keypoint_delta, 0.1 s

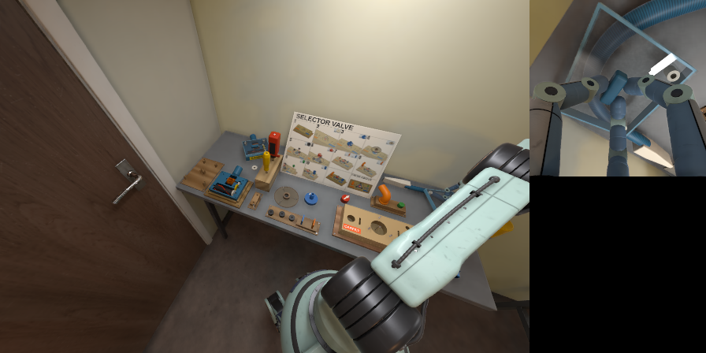R 771 636 368, 1 100 0, -99 1 13, 17, tips 0 -19 145, 13 8 144, -12 8 145. Base. Camera 690, 0 78 63, 100 0 0

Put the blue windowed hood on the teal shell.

R500494500486500502515500498t500503499i499498499m502498499 B500500500
